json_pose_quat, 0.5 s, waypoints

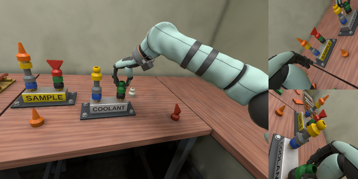R 709 -126 114, 12 -1 -99, 65 76 7, 18, tips 14 21 104, 18 51 105, 3 54 106. L 597 282 204, 0 0 -100, -91 42 0, 81, tips 13 10 103, 18 -89 104, 3 -90 105. Base. Camera 315 -29 306, 83 -32 -45, -29 -95 13
{"right": {"position": [0.709, -0.126, 0.114], "rotation": [0.056, 0.349, 0.935, 0.017], "gripper": 0.018, "thumb": [0.014, 0.021, 0.104], "index": [0.018, 0.051, 0.105], "middle": [0.003, 0.054, 0.106]}, "left": {"position": [0.597, 0.282, 0.204], "rotation": [0.001, 0.538, -0.843, 0.000], "gripper": 0.081, "thumb": [0.013, 0.010, 0.103], "index": [0.018, -0.089, 0.104], "middle": [0.003, -0.090, 0.105]}, "base": [0.000, 0.000, 0.000]}

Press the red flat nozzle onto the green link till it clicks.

{"right": {"position": [0.707, -0.130, 0.137], "rotation": [0.058, 0.349, 0.935, 0.016], "gripper": 0.047, "thumb": [0.013, 0.010, 0.104], "index": [0.018, 0.068, 0.105], "middle": [0.003, 0.068, 0.106]}, "left": {"rotation": [0.002, 0.541, -0.841, 0.001]}, "base": [-0.001, 0.000, -0.001]}
